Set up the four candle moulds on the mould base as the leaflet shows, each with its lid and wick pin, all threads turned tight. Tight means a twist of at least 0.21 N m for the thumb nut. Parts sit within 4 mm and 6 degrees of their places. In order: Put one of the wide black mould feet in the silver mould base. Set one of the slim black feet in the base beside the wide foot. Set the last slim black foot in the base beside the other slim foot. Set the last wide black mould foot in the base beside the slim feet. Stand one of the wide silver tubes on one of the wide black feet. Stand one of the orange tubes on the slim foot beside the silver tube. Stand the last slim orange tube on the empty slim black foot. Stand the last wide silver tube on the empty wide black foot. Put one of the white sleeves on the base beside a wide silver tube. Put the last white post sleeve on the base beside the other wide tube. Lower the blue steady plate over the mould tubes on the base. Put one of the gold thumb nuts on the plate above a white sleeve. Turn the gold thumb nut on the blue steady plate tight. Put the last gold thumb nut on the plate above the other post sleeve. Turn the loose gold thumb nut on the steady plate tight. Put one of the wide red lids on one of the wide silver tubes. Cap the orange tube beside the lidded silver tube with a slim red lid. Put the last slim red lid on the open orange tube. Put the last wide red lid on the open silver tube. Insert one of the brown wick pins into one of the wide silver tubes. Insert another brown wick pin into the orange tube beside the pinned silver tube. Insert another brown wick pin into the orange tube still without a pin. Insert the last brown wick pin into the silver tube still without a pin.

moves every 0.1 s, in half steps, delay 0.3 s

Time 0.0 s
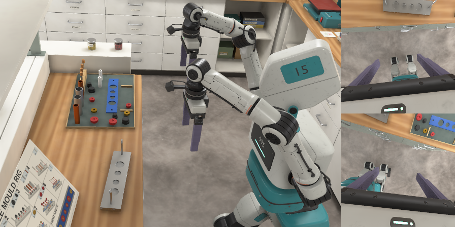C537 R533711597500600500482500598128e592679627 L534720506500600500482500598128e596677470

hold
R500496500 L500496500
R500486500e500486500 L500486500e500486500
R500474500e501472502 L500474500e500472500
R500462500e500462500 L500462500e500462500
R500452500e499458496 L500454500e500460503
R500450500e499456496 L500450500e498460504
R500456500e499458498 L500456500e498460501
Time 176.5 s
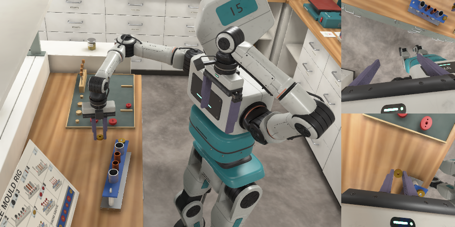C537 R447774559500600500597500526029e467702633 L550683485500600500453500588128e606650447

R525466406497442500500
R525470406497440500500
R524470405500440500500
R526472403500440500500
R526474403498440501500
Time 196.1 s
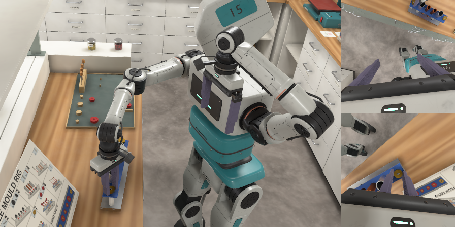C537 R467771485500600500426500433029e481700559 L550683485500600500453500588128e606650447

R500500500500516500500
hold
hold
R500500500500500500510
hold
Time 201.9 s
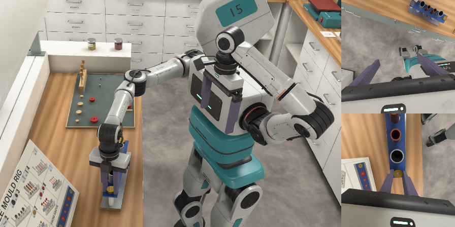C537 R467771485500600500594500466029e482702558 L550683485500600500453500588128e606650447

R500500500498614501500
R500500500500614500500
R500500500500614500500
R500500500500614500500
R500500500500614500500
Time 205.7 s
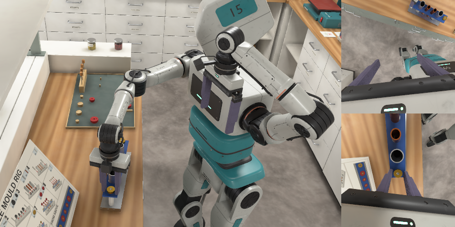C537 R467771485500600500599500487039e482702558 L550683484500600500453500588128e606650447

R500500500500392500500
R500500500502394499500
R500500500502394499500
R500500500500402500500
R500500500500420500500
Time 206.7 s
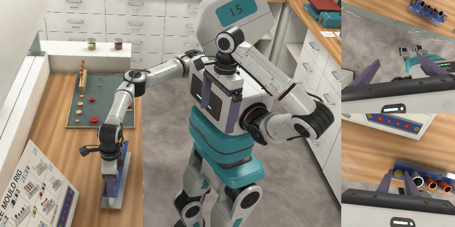C537 R467771485500600500488500599039e482703559 L550683484500600500453500588128e606650447

hold
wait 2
R500500500500544500500
R499500498500590500500
R499500498500606500500
R499500498498606501500
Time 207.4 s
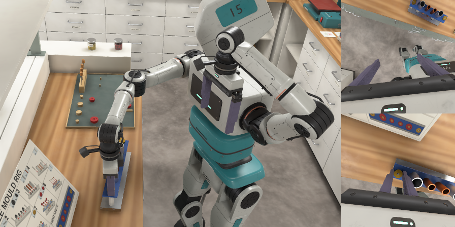C537 R467771485500600500486500599029e482703559 L550683485500600500453500588128e606650447

R499500498500606500500
R499500498500608500500
R499500498500608500500
R499500498500606500500
R499500498500606500500
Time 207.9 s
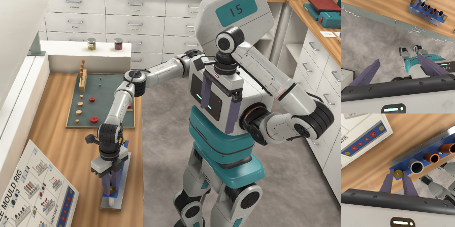C537 R467771485500600500572500570029e482702558 L550683484500600500453500588128e606650447

R499500498500608500500
R499500498500608500500
R499500498500606500500
R499500498500606500500
R500500500501606502500
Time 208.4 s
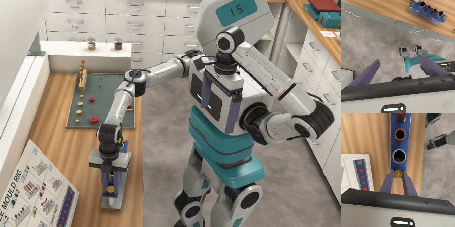C537 R467772485500600500597500475029e482702558 L550683485500600500453500588128e606650447

R500500500501606502500
R500500500500608500500
R500500500500608500500
R500500500500606500500
R500500500500606500500
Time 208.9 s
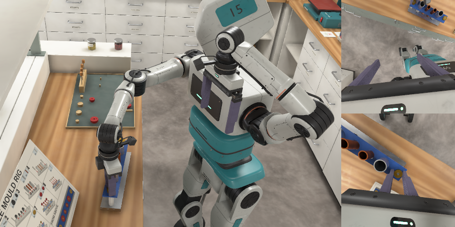C537 R467772485500600500531500405029e482702559 L550683485500600500453500588128e606650447

R500500500500604500500
R500500500500584500500
R500500500500560500500
R500500500500536500500
hold
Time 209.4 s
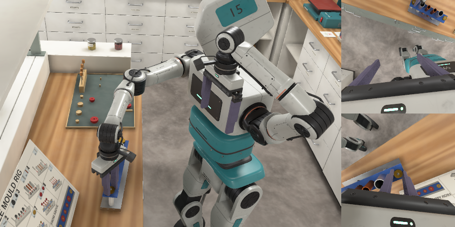C537 R467772485500600500436500423029e481701559 L550683485500600500453500588128e606650447

hold
R500500500500510500500
R500500500500520500500
R500500500500534500500
R500500500500544500500
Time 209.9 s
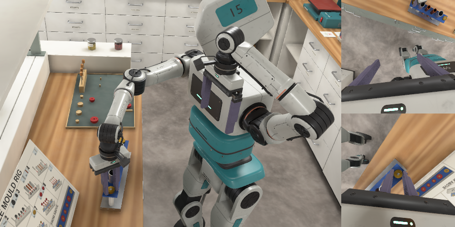C537 R467772485500600500417500444029e481701559 L550683484500600500453500588128e606650447

R500500500500530500500
hold
hold
R500500500500500500511
hold
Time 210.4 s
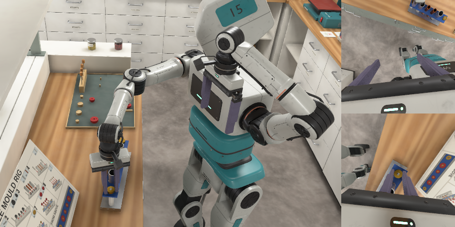C537 R467772485500600500405500469027e481701559 L550683484500600500453500588128e606650447

hold
hold
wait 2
R500500500500494500500
R500500500500470500500
R500500500500444500500
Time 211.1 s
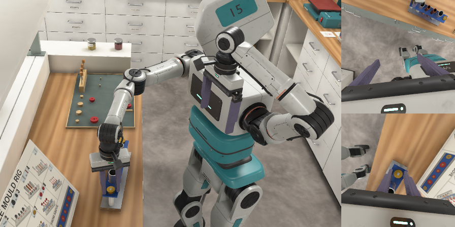C537 R467772485500600500405500470038e481701559 L550683484500600500453500588128e606650447

R500500500500432500500
R500500500500430500500
R499500498500432500500
R499500498500438500480
R500500500500462500500
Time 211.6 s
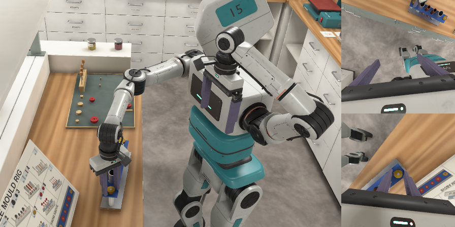C537 R467772485500600500426500433038e481701559 L550683484500600500453500588128e606650447

hold
hold
hold
hold
hold
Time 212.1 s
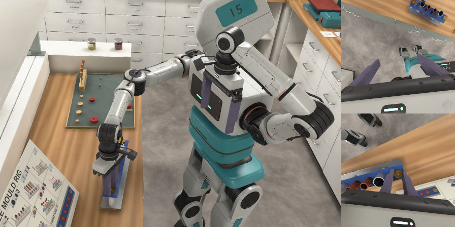C537 R467772485500600500455500411027e482702559 L550683485500600500453500588128e606650447

hold
R500500500500508500500
R500500500500520500500
R500500500500536500500
R500500500500546500500
R500500500500532500500
R498500501500514500500
hold
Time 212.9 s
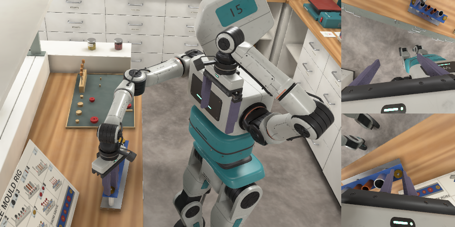C537 R467772485500600500443500418027e481701559 L550683484500600500453500588128e606650447

hold
R498500501501504502516
hold
R498500501500504500500
hold
hold
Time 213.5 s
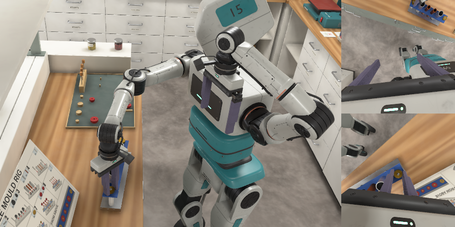C537 R467772485500600500433500426028e482701559 L550683484500600500453500588128e606650447

hold
hold
hold
hold
R502474499
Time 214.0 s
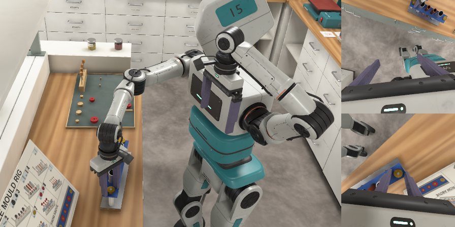C537 R467772485500600500432500427044e481701559 L550683484500600500453500588128e606650447

R500448500500498500500
R495428509500492500500
R487426523500484500500
R478444546500474500500
R466470570500466500500
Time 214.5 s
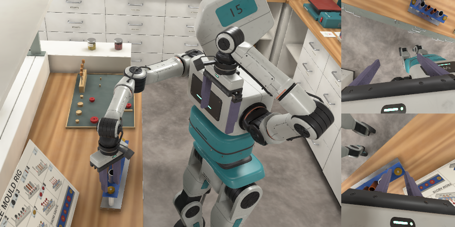C537 R467764485500600500433500426044e481698559 L550683484500600500453500588128e606650447

R460496588502460499500
R462512597502456499500e454500593
R466520599502450499500e460502595
R467520600500446500507
R470520600500444500500
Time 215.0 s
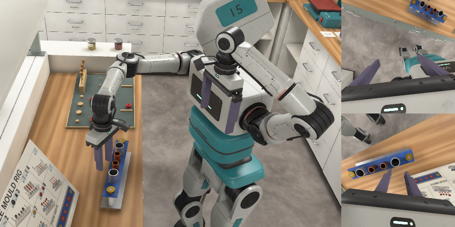C537 R459755503500600500458500409044e473692574 L550683485500600500453500588128e606650447

R475518601502442499500
R479520603502440499500
R482520603502440499500
R487520602502440499500
R489520603502438499500
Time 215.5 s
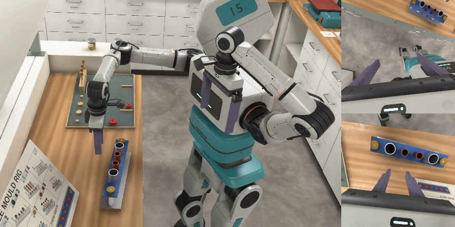C537 R450760530500600499510499400051e464694602 L550683484500600500453500588128e606650447

R494520605500438500500
R499520605500438500500
R504520604503440500500
R505520603503442500500
R511522604502444499500
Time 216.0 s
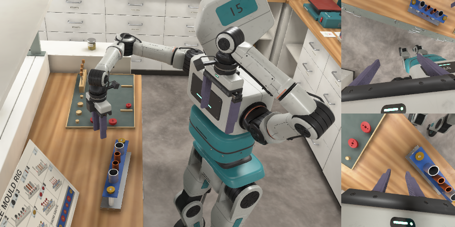C537 R447766559500600499563499422051e466699630 L550683484500600500453500588128e606650447

R514526604502446499500
R515530600500450500500
R517534596500456500500
R520538586502462499500
R519542572502468499500
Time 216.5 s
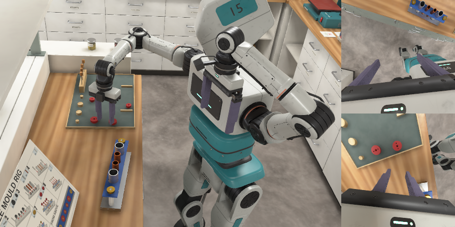C537 R449772588500600500594500465051e478702655 L550683485500600500453500588128e606650447

R512540547502478499500
R507536525500486500500
R503520510
R500506503501498502500
hold
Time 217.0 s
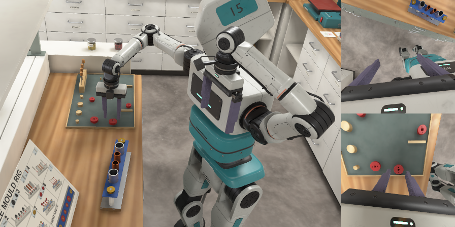C537 R453783607500600500600500494051e493704670 L550683485500600500453500588128e606650447

hold
R502514499
R502526499
R500524500
R500518500500500500460
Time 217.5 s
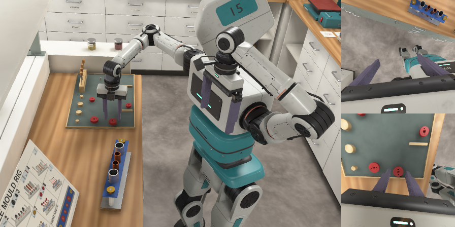C537 R453785608499600500600501497051e493705670 L550683484500600500453500588128e606650447

R500512500500500500460
R499506498500500500460
hold
R500500500
R501500502500500500490
